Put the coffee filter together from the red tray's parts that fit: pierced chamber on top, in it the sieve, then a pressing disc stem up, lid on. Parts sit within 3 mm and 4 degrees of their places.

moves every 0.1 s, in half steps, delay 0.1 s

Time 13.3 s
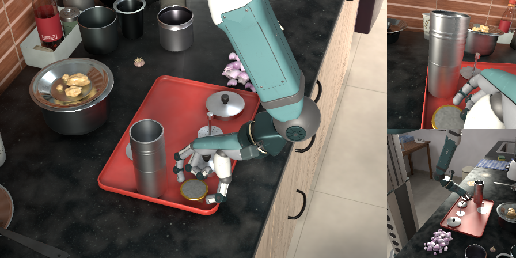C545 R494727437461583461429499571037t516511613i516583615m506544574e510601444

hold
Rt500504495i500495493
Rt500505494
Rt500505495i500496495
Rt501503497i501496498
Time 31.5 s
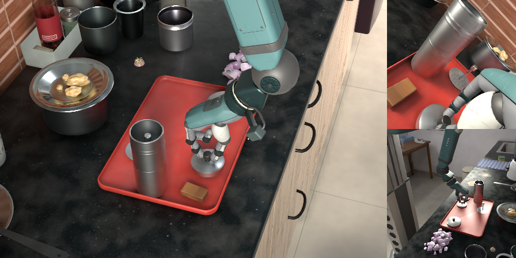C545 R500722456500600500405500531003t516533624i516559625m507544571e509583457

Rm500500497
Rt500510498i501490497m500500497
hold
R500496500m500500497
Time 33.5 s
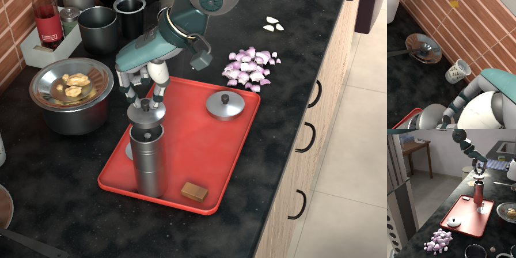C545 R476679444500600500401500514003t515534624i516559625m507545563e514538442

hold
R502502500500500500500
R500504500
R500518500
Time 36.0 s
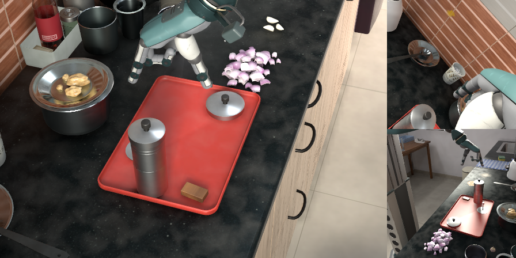C545 R488664442500600500401500514070t515489623i515604624m506544574e521525441

R538474495
R520488497
R506496499
hold
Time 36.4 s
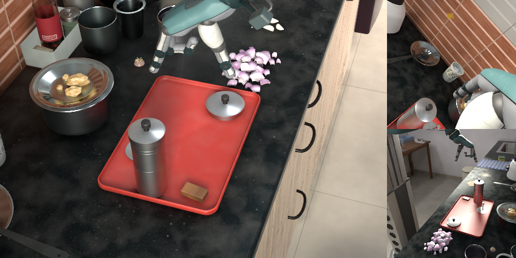C545 R495660441500600500401500514070t515488623i515604624m506544574e526519440

hold
hold
hold
hold
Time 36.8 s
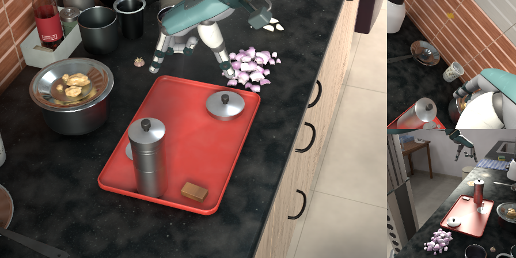C545 R495660441500600500401500514070t515488623i515604624m506544574e526519440

hold
hold
hold
hold
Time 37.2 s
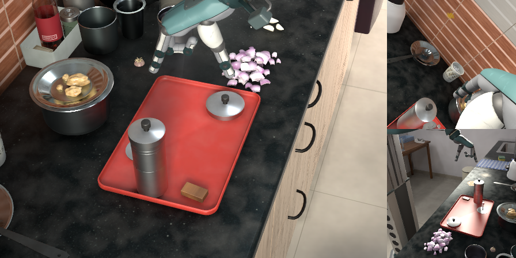C545 R495660441500600500401500514070t515488623i515604624m506544574e526519440

done
